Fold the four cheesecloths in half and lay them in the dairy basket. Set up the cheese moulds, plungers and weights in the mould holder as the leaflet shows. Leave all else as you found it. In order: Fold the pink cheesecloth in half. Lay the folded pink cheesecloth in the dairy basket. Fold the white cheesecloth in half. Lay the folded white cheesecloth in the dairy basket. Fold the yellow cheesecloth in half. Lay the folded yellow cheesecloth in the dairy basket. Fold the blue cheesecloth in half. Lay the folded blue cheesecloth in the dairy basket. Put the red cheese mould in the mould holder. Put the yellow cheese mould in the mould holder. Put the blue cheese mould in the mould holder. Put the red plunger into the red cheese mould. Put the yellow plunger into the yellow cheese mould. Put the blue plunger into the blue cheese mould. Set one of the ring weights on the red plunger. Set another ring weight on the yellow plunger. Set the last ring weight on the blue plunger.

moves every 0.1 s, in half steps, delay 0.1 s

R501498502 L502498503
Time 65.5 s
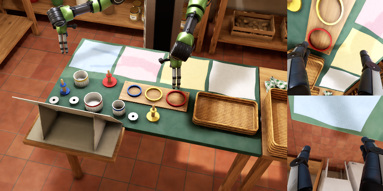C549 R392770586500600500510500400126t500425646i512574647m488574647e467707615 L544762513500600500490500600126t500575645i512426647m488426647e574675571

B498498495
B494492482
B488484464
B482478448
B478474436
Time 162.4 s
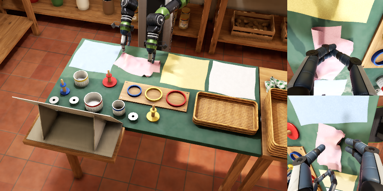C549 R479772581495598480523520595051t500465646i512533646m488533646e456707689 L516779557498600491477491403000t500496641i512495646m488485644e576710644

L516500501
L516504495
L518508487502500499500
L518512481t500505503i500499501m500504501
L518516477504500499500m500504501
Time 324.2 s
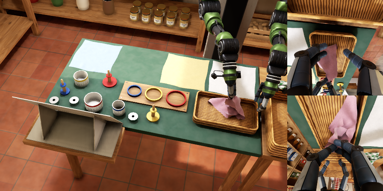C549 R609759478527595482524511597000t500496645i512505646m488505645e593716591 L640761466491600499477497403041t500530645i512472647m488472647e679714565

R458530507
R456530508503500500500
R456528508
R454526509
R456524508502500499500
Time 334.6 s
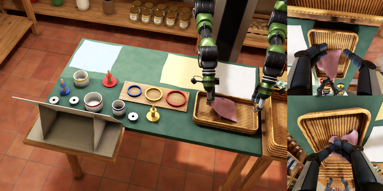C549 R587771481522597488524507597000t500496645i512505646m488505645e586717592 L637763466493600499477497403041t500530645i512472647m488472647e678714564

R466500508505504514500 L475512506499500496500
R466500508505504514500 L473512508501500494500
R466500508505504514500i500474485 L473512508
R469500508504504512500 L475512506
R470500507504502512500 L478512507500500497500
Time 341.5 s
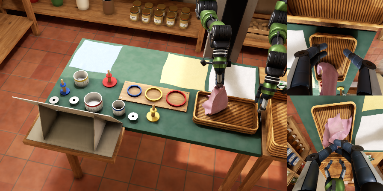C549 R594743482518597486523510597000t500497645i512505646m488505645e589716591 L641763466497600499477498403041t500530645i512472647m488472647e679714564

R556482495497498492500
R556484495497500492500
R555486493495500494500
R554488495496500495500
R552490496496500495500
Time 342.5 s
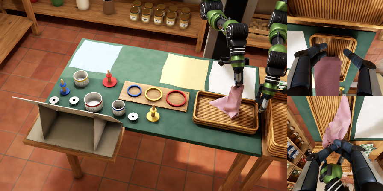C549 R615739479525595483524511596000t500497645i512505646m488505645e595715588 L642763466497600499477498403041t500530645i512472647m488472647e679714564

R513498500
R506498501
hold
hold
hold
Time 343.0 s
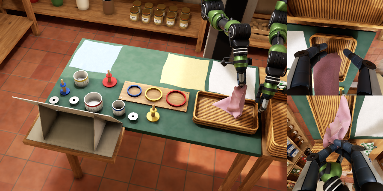C549 R617739479526595482523512597000t500497645i512505646m488505645e596714588 L642763466497600499477498403041t500530645i512472647m488472647e679714564

hold
hold
hold
hold
hold
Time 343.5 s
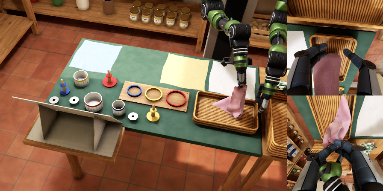C549 R617739479526595482523512597000t500497645i512505646m488505645e596714588 L642763466497600499477498403041t500530645i512472647m488472647e679714564

hold
hold
hold
hold
hold
hold
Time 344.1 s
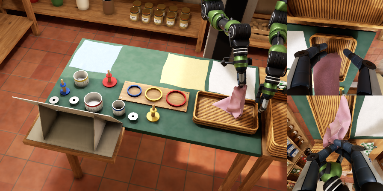C549 R617739479526595482523512597000t500497645i512505646m488505645e596714588 L642763466497600499477498403041t500530645i512472647m488472647e679714564

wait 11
R492498506 L495498504
R486498508501502502500 L492500503
R477500510 L486502505
R473500510501502504500 L484504505
R470500513501500504500 L480506507502498499500
R466500515501500504500 L478508507
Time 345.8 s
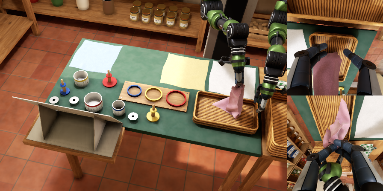C549 R614739480525595482524512596000t500497645i512505646m488505645e595715589 L640763466497600499477498403041t500530645i512472647m488472647e678714564

R464502515501500504500 L476508508
R462504516502500506500 L476508508
R459506516 L476508508
R459508516502500506500 L476508508
R459512516 L475508506
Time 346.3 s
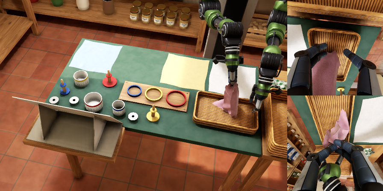C549 R606740483521596483523512597000t500497645i512505646m488505645e593716591 L635765467497600500478499403041t500530645i512472647m488472647e676713564

R460514517502502506500 L476508508500500497500
R462516516 L478506507
R464518515504502505500 L480506507
R466518515 L482504506
R470516513502500503500 L486504505
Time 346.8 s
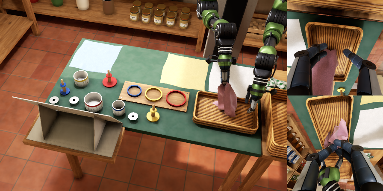C549 R599743485518597484524511597000t500497645i512505646m488505645e591718593 L631767468499600500477500403041t500530645i512472647m488472647e674712563

R480512510
hold
hold
hold
hold
hold
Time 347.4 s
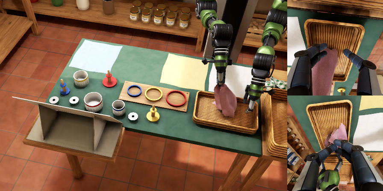C549 R596745487517597485524510597000t500497645i512505646m488505645e589718595 L629768468499600500478500403041t500530645i512472647m488472647e673712563

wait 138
R501488502 L509500518
R506476501497500500500 L518500537
R507462500 L525502556
R512456499498498497500 L532502569
R514450499498498497500 L536502578
R518448497496498495500 L539504585
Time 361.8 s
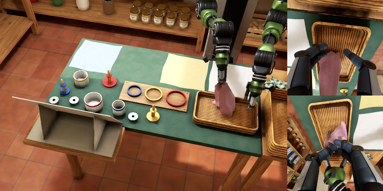C549 R596741486518597484523511597000t500497645i512505646m488505645e590718594 L632768475498600500478499403041t500530645i512472647m488472647e676716570

R519446496 L541504591502502499500
R521448494496500495500 L544506595
R525452494 L545504596
R528456494498500494500 L545506596
R531464492 L544506595
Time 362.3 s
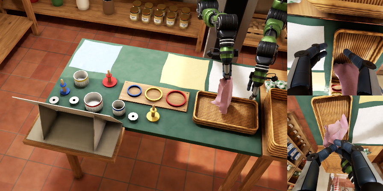C549 R600731485521596482523513596000t500497645i512505646m488505645e590716591 L640769492499600500477499403041t500530645i512472647m488472647e684724586

R534474492498498497500 L541506591
R538482491498498497500 L539506585500500497500
R541486491 L536506578
R546490491498500497500 L533506570
R550492490498500497500 L527506560
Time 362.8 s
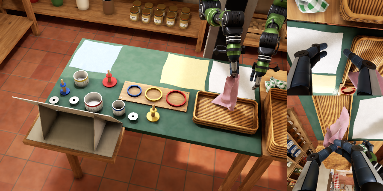C549 R607726483523596481523513596000t500497645i512505646m488505645e593714587 L648770509499600500477500403041t500530645i512472647m488472647e693727602

R554494489499500496500 L523506548
R558494487499500496500 L519506538
R560494487 L514506529
R562494486498500497500 L511506524
R566494488 L508506521
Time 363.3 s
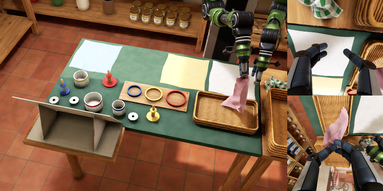C549 R617725480525595481523513596000t500497645i512505646m488505645e596712585 L653772518500600500477500403041t500530645i512472647m488472647e697727611

R568494487498500497500 L507506520
R569496485 L506504515
R568496487498498497500 L505504514
R565498486 L506504511
R565496486 L504504509
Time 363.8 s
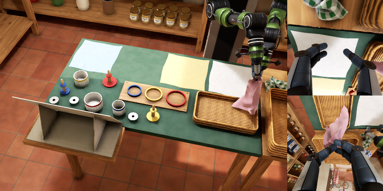C549 R631725477527594480523514596000t500497645i512505646m488505645e602710582 L655773521500600500477500403041t500530645i512472647m488472647e699727615

R560496487499500498500 L503502508
R559498488t500531478 L502502506
R553498490 L501502504
R547498492
R532498496
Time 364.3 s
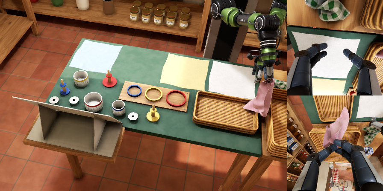C549 R643724474528594480523514596000t500497645i512505646m488505644e607707579 L655774523500600500477500403041t500530645i512472647m488472647e700727616

hold
hold
hold
R500498503
hold
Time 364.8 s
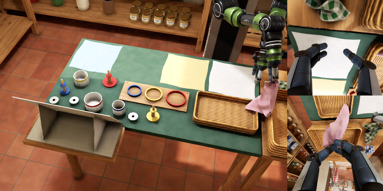C549 R647724473528594479523514596000t500497645i512505646m488505644e609705578 L656774523500600500477500403041t500530645i512472647m488472647e700727616

hold
hold
L497500502
hold
hold
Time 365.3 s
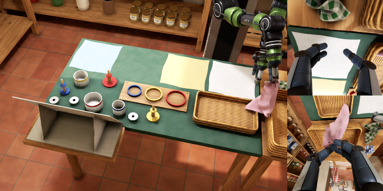C549 R647724473528594479523514596000t500497645i512505646m488505644e609705578 L655774523500600500477500403041t500530645i512472647m488472647e700727616

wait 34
R500500503
R500510503
R500520503
R498530504
R497536502502500499500
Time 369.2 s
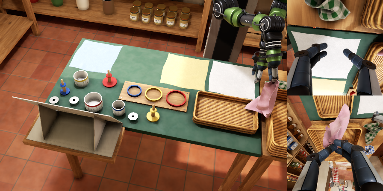C549 R647726473528594479523514596000t500497645i512505646m488505644e609706578 L655774523500600500477500403041t500530645i512472647m488472647e700727616

R497540502
R497540502
R497540502
R495542504
R494544505
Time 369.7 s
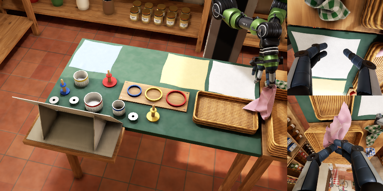C549 R647733473528594480523513596000t500497645i512505646m488505644e608707580 L655774523500600500477500403041t500530645i512472647m488472647e700727616

R494546505502500499500
R494548505
R492548503503500500500
R486548505
R480548507503502500500
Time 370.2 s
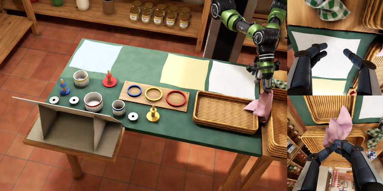C549 R646743473529594481523512597000t500497645i512505646m488505644e607709582 L655774523500600500477500403041t500530645i512472647m488472647e700727616

R470548510503502500500
R461550512504502502500
R452548513
R450548513502500503500
R446548515502500503500
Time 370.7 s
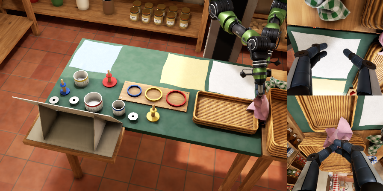C549 R640752475527595483523510597000t500497645i512505646m488505644e604711584 L655774523500600500477500403041t500530645i512472647m488472647e700727616

R442548516502500503500
R439548516502500503500
R435546517502500503500
R435544517502500503500 L497498500
R433540518502500503500 L496496498
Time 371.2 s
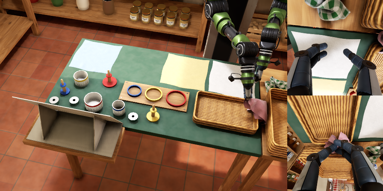C549 R629762477525596485523509597000t500497645i512505646m488505645e600714587 L655774523500600500477500403041t500530645i512472647m488472647e700727616

R435534517502500503500 L494494492
R438528517502500503500 L493494488
R439522516502500503500 L493492480
R440520517 L492492479
R444518515502500503500 L491490474
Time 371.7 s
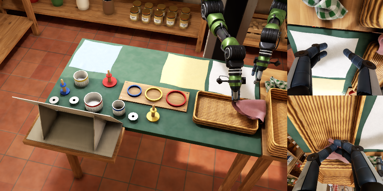C549 R616769480523596487523508597000t500497645i512505646m488505645e595716590 L654773521500600500477500403041t500530645i512472647m488472647e699727614

R444516515 L488490471
R448514514502500503500 L488488467
R448514514502502503500 L486488465
R451510515 L486488465
R452510513502500503500 L486488465
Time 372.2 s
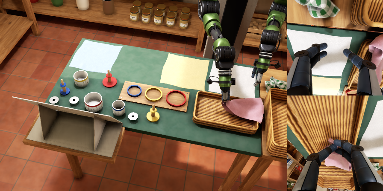C549 R606773483522597488523507597000t500497645i512505646m488505645e592717593 L652772515500600500477500403041t500530645i512472647m488472647e695727608

R452508513 L488486464
R457506513501500504500 L488486464
R457504513 L488486464
R461504512 L486488465
R461502512502500503500 L488488467
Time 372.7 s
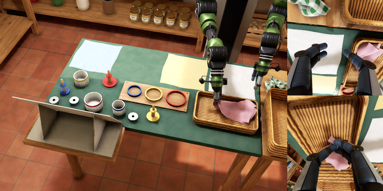C549 R597774485520597489523506597000t500497645i512505646m488505645e589718595 L649769507500600500477500403041t500530645i512472647m488472647e692727601

R466502511 L489488468
R476500508 L492492479
hold
hold
hold
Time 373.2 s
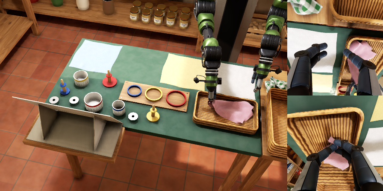C549 R591775486518598490523506597000t500497645i512505646m488505645e588719596 L647768502500600500477500403041t500530645i512472647m488472647e689726595

hold
hold
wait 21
L489498486t500496501i500504500m500505500
L479498468
L467498450t500499500i500501500m500501500
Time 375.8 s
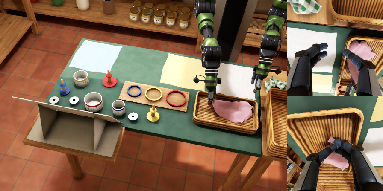C549 R590775486518598490523506597000t500497645i512505646m488505645e588719596 L647768501500600500477500403037t500528646i512474647m488474647e689726595

R498498501 L460500440t500493498i500507499m500506499
L455500434t500498500i500501500m500501500
L453500431t500499500
L451498429
L450500427i500499500
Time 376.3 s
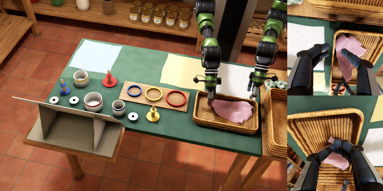C549 R590775486518598490523506597000t500497645i512505646m488505645e587719596 L639768488500600501477501403030t500524645i512477647m488477647e683723583

L451500429
L452502433
L454504439
L457506443
L459512446
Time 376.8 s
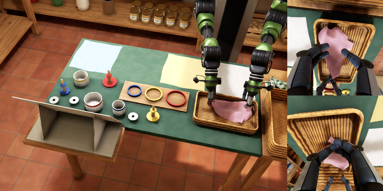C549 R590775486518598490523506597000t500497645i512505646m488505645e588719596 L630769476500600501477501403031t500525645i512477647m488477647e675715569

L461518449500500500500
L463526455503500500500
L469532463
L476536475503500500500
L486536485
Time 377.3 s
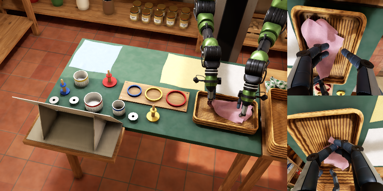C549 R590775486518598490523506597000t500497645i512505646m488505645e588719596 L622774465500600502477502403031t500525645i512477647m488477647e668706557

L492538493502500499500
L496538498
L499540498502500499500
L500540500
L500538500
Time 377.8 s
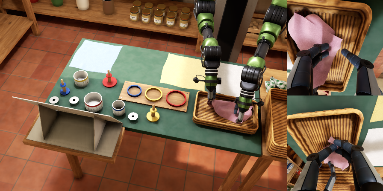C549 R590775486518598490523506597000t500497645i512505646m488505645e588719596 L620781463501600504477504403031t500525645i512477647m488477647e664699551

L501532502501500502500
L502522503
hold
L502502506500500500500
L502500506
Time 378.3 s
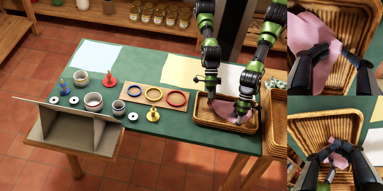C549 R590775486518598490523506597000t500497645i512505646m488505645e588719596 L620787463501600504477504403030t500524645i512476647m488477647e661693546

hold
hold
hold
Lt500501501
Lt500502501
hold
